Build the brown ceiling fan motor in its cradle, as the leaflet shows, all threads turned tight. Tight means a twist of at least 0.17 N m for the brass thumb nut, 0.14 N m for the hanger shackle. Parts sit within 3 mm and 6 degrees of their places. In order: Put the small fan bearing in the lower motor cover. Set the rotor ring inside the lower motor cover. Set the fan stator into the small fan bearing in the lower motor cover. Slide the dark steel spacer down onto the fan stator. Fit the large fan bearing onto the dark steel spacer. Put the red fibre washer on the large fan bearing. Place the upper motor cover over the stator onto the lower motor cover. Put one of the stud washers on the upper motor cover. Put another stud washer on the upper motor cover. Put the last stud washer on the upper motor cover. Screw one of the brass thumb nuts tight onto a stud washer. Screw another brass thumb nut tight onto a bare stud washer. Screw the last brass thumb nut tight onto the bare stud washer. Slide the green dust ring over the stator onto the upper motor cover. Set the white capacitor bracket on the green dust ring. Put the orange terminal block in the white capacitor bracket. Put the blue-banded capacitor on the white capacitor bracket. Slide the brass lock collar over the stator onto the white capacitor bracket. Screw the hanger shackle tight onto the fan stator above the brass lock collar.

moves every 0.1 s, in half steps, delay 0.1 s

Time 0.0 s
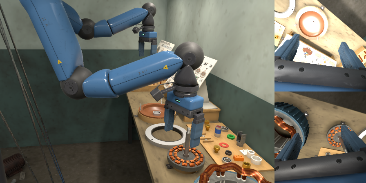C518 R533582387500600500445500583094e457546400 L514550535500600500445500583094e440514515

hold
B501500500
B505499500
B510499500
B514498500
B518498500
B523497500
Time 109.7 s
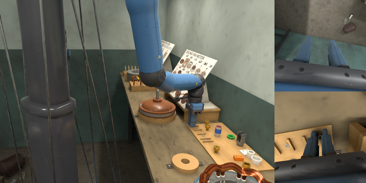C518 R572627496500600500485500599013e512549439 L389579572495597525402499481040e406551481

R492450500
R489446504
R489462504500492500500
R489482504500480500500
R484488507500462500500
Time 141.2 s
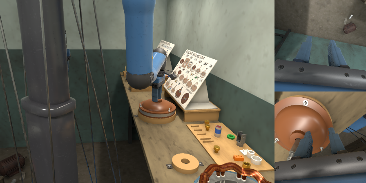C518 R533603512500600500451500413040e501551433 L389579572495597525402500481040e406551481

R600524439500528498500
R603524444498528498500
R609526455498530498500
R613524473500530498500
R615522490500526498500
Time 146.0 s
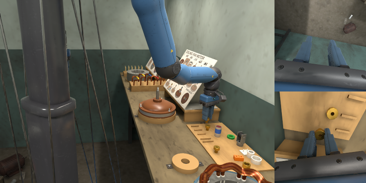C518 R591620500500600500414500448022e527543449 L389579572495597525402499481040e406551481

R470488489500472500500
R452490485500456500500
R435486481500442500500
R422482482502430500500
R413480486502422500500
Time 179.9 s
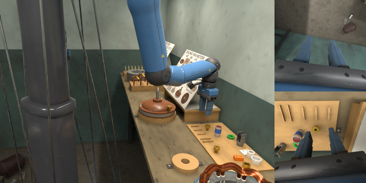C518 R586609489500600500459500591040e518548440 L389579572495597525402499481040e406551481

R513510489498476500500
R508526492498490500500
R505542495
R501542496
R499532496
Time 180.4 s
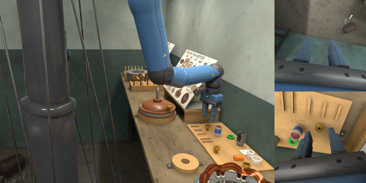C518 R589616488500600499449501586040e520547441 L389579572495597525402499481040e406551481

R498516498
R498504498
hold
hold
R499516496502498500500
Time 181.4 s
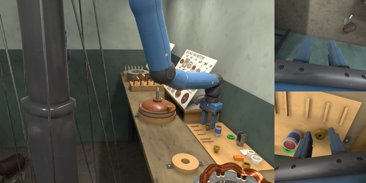C518 R589625487500600500448500585040e522547442 L389579572495597525402499481040e406551481

hold
R497500497500500500476
R498500498
hold
hold
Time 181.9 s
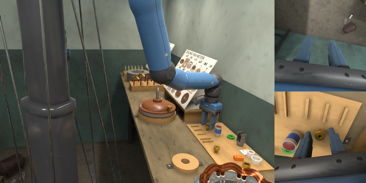C518 R589625487500600500448500585039e522547442 L389579572495597525402499481040e406551481

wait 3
R498500498500500500492
hold
hold
R497482495
R497462497
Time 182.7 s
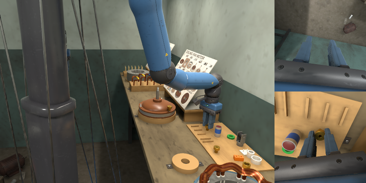C518 R589625487500600500448500585023e521547441 L389579572495597525402499481040e406551481

R491440502
R484426507
R477438511
R475460513500496500500
R479478512500482500500
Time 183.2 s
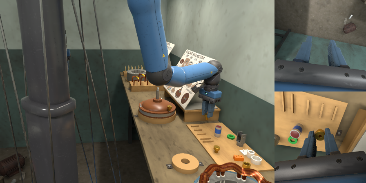C518 R586610489500600500448500585023e518548440 L389579572495597525402499481040e406551481

R481488510500466500500
R475490511500446502500
R465488517502430502500
R453488528502422500500
R441490536500416500500
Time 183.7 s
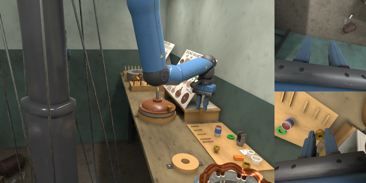C518 R578605494499600500414499552023e514549440 L389579572495597525402499481040e406551481

R436494539500414500500
R435496541500414500500
R439494543500414500500
R444494547502414500500
R448496550502414502500
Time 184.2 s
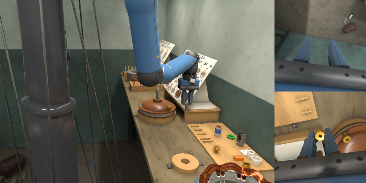C518 R563603505500600499402500479023e510549441 L389579572495597525402499481040e406551481

R451496552500416500500
R456494556500416500500
R460494558502414500500
R463494563502414500500
R466494566500414500500
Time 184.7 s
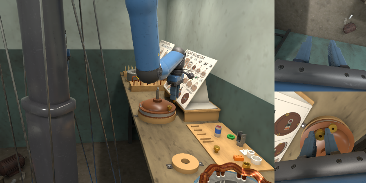C518 R550601521500600500449500414023e510548448 L389579572495597525402499481040e406551481

R472494567500414500500
R474494568500414500500
R474494568502416500500
R477492566502418500500
R479494555500430500500
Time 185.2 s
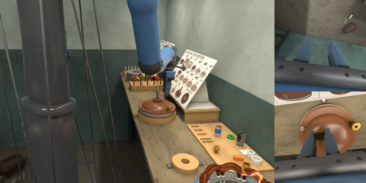C518 R543600541500600499530499405023e512542463 L389579572495597525402499481040e406551481

R484496543500444500500
R488498526502460500500
R493502513502474500500
R495518505500486500500
R495532503500496500500
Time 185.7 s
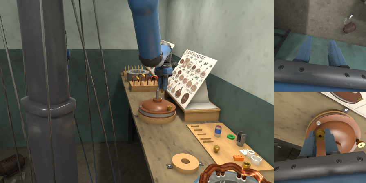C518 R539599553500600500571499430023e512537473 L389579572495597525402499481040e406551481

R496532499
R498522498
R499512496
hold
hold
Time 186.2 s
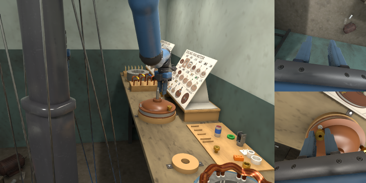C518 R539606554500600499572499431023e513536474 L389579572495597525402499481040e406551481

hold
hold
hold
R498498498
hold
hold
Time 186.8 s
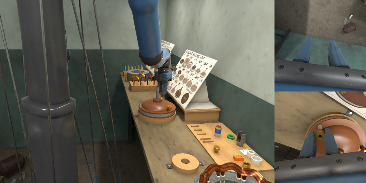C518 R539606554500600499572499431023e513536474 L389579572495597525402499481040e406551481

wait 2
R497502495
R497504495
R497506495
R499508496
R499508496
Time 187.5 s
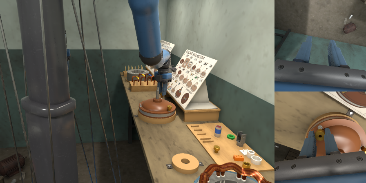C518 R539608554500600499572499431023e513536475 L389579572495597525402499481040e406551481

R497508495
R497508495
R497508495
R499508496
R499506496
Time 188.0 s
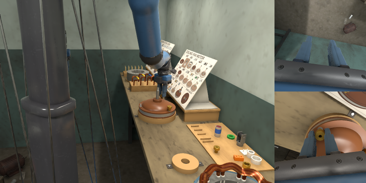C518 R539610554500600499572499431023e513535475 L389579572495597525402499481040e406551481

R497498495 L498500498
hold
hold
R497498493500500500504
hold
hold
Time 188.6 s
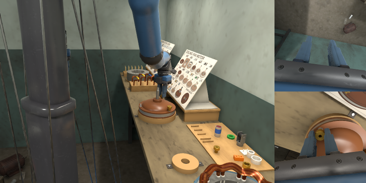C518 R539611554500600500572500431022e513535475 L389579572495597525402499481040e406551481

R497498493500550500500
R497498493500600500500
R497498493500614500500
R497498493500616500500
R497498493500616500500
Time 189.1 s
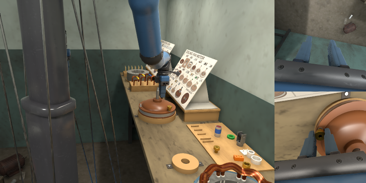C518 R539611554500600500499500400022e513535475 L389579572495597525402499481040e406551481

R497498493500618500500
R497498493500616500500
R497498493500616500500
R497498493500618500500
R497498493500616500500
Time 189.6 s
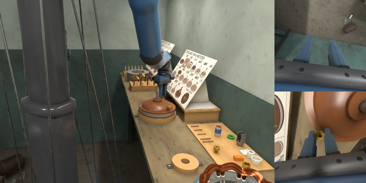C518 R539611554500600500414500448022e513535475 L389579572495597525402499481040e406551481

R497498493500616500500
R497498493500616500500
R497498493500618500500
R497500493500618500500
R497500493500616500500
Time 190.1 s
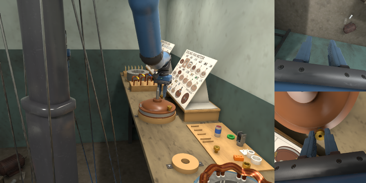C518 R539611554500600501423500564022e513536475 L389579572495597525402499481040e406551481

R497500493500616500500
R497500493500616500500
R497500493500616500500
R497500493500616500500
R497500493500618500500
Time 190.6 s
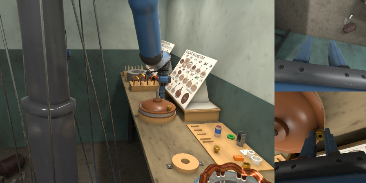C518 R539611554500600500513499599022e513536475 L389579572495597525402499481040e406551481

R497500493500618500500
R497500493500616500500
R497500493500616500500
R497500495500608500510
R497500495500566500500
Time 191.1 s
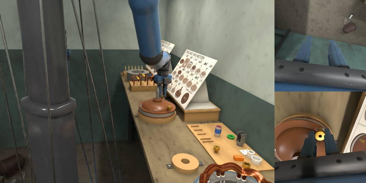C518 R539611554501600500595500532022e513536475 L389579572495597525402499481040e406551481

R497500493500522500500
hold
R498498498500492500500
R498498498500450500500
R497498495500406500500
